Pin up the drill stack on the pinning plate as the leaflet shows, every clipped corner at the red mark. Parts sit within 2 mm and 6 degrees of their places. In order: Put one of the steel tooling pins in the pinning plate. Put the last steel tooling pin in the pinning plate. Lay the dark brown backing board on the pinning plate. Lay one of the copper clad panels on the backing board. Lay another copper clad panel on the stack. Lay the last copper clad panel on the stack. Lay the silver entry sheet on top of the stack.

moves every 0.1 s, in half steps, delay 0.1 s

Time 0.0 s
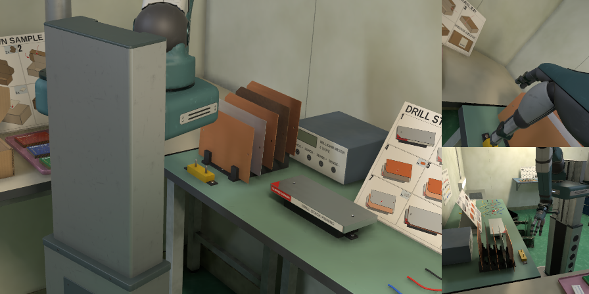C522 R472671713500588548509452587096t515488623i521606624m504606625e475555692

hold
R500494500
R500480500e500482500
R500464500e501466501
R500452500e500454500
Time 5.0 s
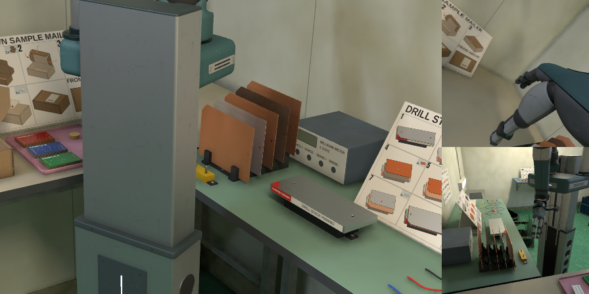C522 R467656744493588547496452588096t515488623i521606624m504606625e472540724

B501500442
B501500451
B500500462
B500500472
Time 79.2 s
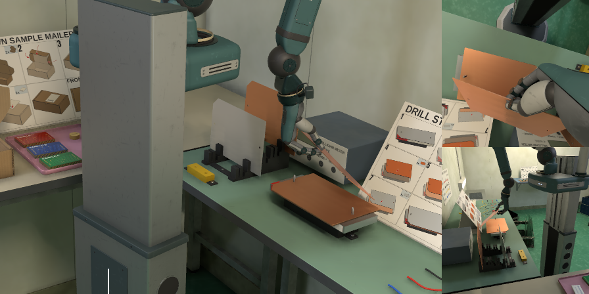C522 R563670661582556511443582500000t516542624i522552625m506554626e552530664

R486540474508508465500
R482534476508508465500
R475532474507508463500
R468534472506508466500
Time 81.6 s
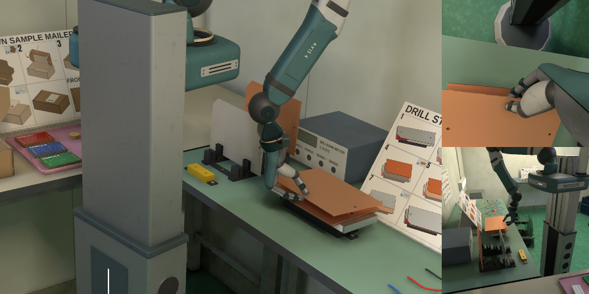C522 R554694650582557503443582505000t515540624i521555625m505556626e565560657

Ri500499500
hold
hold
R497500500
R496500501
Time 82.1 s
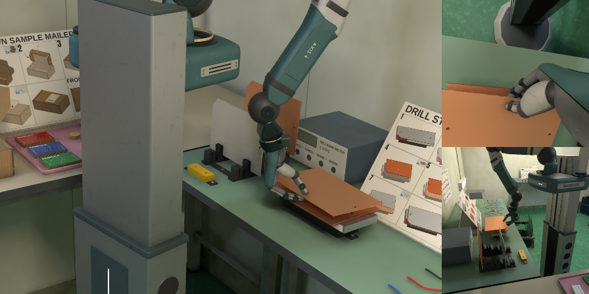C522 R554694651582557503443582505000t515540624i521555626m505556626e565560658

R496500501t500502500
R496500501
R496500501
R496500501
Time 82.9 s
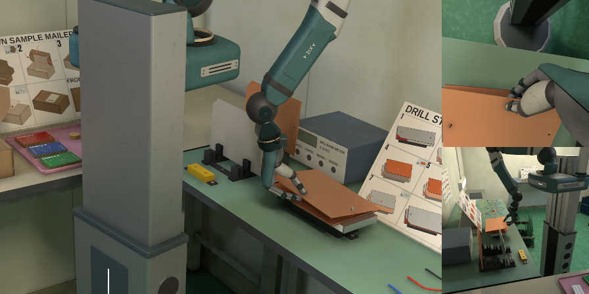C522 R553694651582557503443582505000t515540625i521555626m505556626e565560658

R496500496
R496500496500502500500
R499500496
R499500496
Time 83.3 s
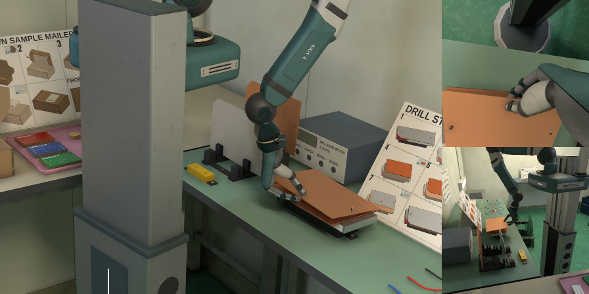C522 R552694650582557502443582505000t515540625i521555626m505555626e565561657

R499500496500502500500
R497500497
hold
R499500499
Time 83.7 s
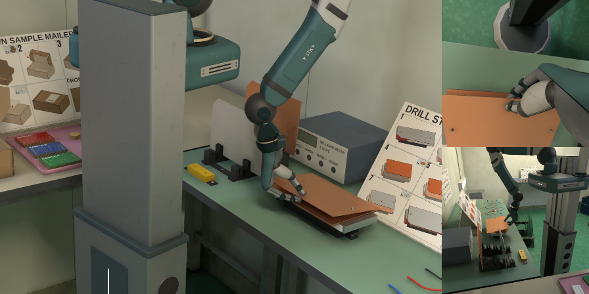C522 R552694649582557501443582506000t515540625i521555626m505555626e565561656

hold
hold
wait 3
R500498500500500506500
R501496501500500511500
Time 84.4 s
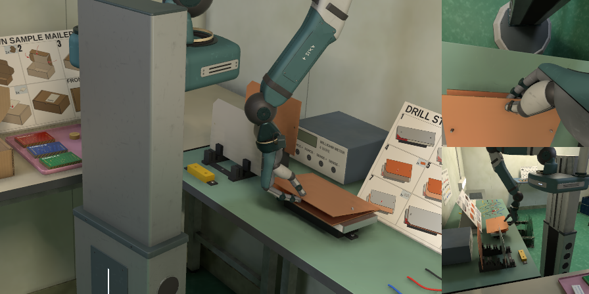C522 R552694649582557501443582506001t515539625i521555626m505555626e565561656

R503496500498500516500
R504496502497500517500m500498499
R503496500498500513500t500501500m500499500
R499496499500500508500t500499500i500501500m500501500
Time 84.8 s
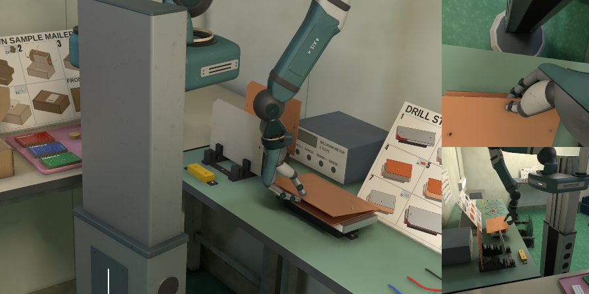C522 R552694649576565500435576504001t515539625i521555626m505556626e564555656

R497496497500502506500t500497500i500503500m500503500
R496496496498502504500t500495500i500505500m500505500
R493498496t501494500i500506500m500505499
R490502496500502503500i500504499m500504498
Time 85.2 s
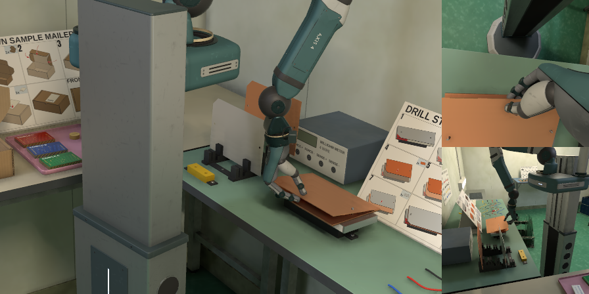C522 R551693648572569499431572505007t514537625i521558626m504560627e564553655

R489506494t501498500i500501500
R486508491500504500500i500499500m500500499
R483504488500504500500m500499499
R482496487500504500500m500497500
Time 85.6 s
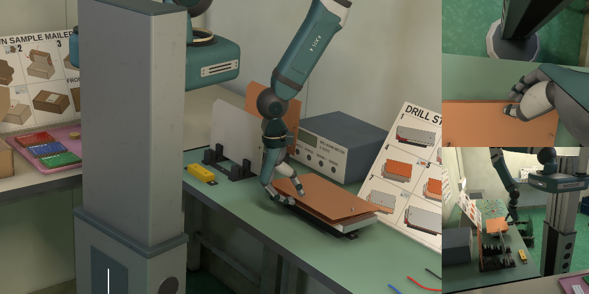C522 R549694647572570498431572506015t515533625i521561626m504564625e564555654

R488484490
R493476496500502500500
R497482500
R500494500
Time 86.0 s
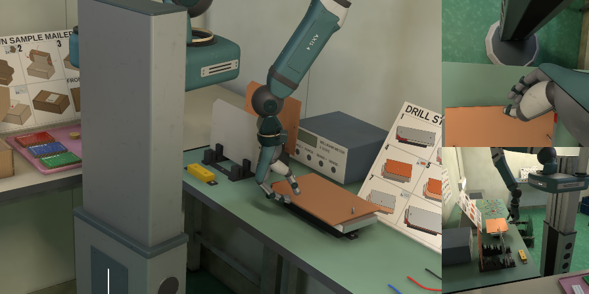C522 R546691645572570496431572507013t515533625i521560625m504561625e564553652

hold
hold
R501486507500498503500t500499499i500502500m500501500
R500472520500496506500
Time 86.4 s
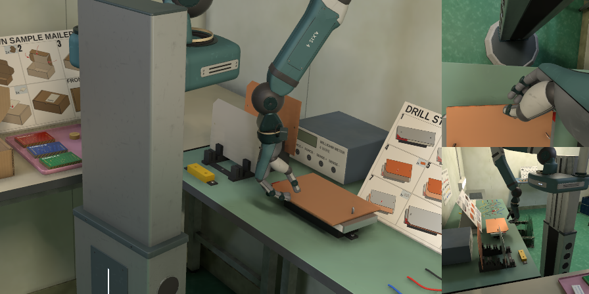C522 R546690645571570496430571507013t515533625i521560625m504561625e563550652

R500460547500490511500t500499500
R503454572498486518500
R503452591495484524500
R503454599491484525500
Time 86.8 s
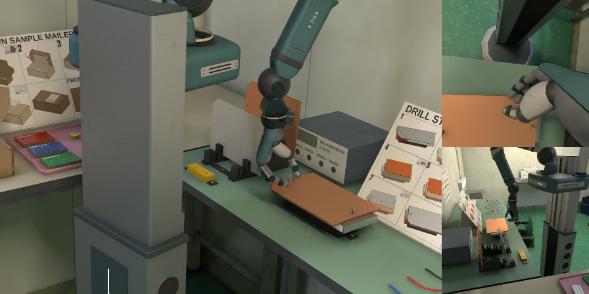C522 R546683654566575500425566502016t515532624i521562625m504562625e558539663

R502456600488484525500
R502458600485484522500
R502460600482486522500
R503460602481488521500
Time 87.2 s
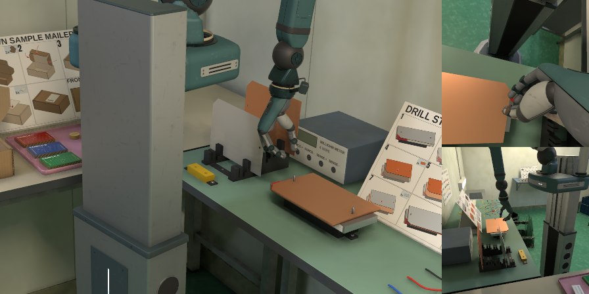C522 R546674675551586501415551488016t515532625i521562625m504562625e542526681

R505462601480488519500
R503462602478488518500
R503464602477488516500
R502466603474490516500
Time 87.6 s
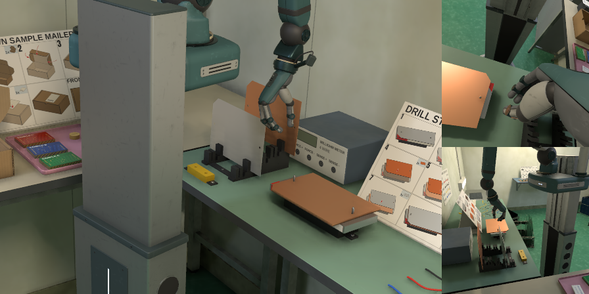C522 R545665697539592491410536474016t515532625i521562625m504562625e530524693

R500468605474490514500
R497468605476490512500
R497470605476488512500
R495472605476488512500
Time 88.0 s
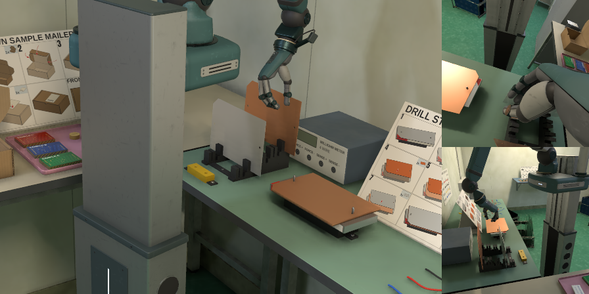C522 R544658719531592476410520461016t515532625i521562625m504562625e524531705

R493474606474488511500
R493476606476490509500
R492488599477490508500
R491500583481490507500
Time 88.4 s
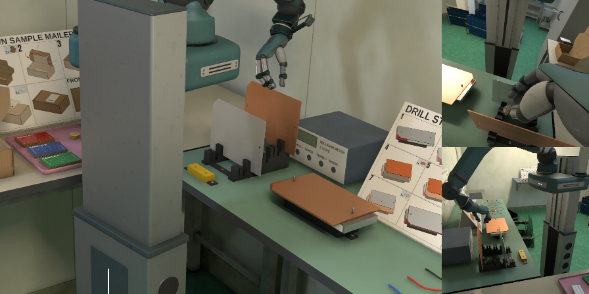C522 R542651741526589462413505452016t515532625i521562625m504562625e520549716

R492516555489494505500
R494526525494496503500
R497522508
hold
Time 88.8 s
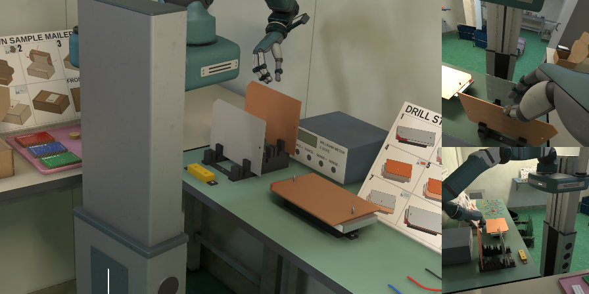C522 R541654753525585454415496447016t515532625i521562625m504562625e517573722

hold
hold
R499516499
R499532499
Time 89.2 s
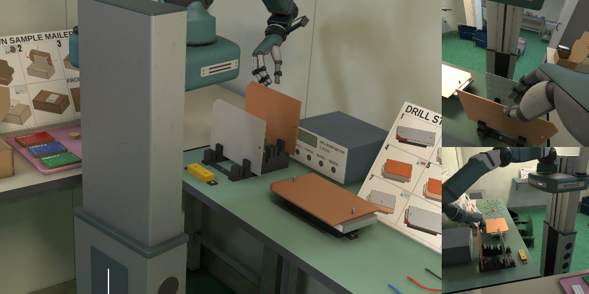C522 R541654753525585454415496447016t515532625i521562625m504562625e517573722

R497538500
R497534500
R499522499
hold
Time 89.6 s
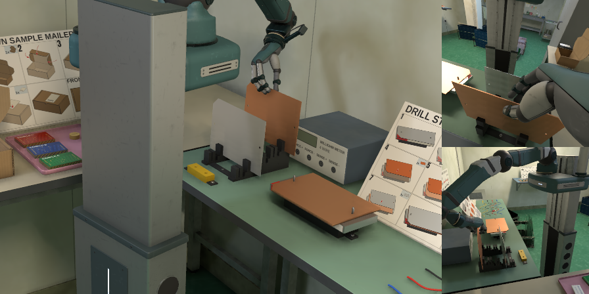C522 R540661753525585454415496447016t515532625i521562625m504562625e517580722

hold
Rt500506500i500495500m500495500
hold
Rt500506500i500494500m500495500
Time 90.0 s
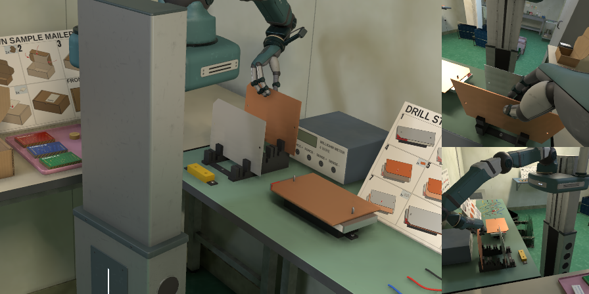C522 R540662753525585454415496447011t515534625i521560626m504560625e517581722

Rt500506500i500494500m500495500
Rt500505500i500494500m500495500
Rt500505500i500494500m500495500
Rt501508497i499495498m500498499
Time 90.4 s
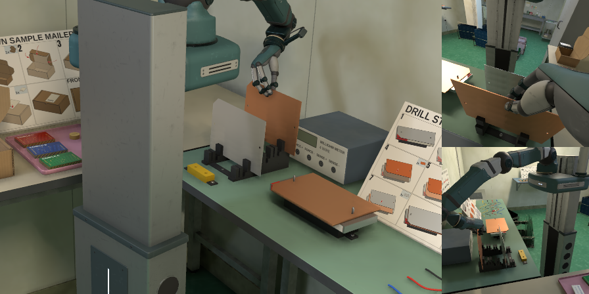C522 R540662753525585454415496447000t515540625i522554626m504555626e517581722

Rt502520491i498488494m500495496
Rt504530485i498482490m500491494
Rt504529485i499481490
Ri499480490m501489495
R500496500
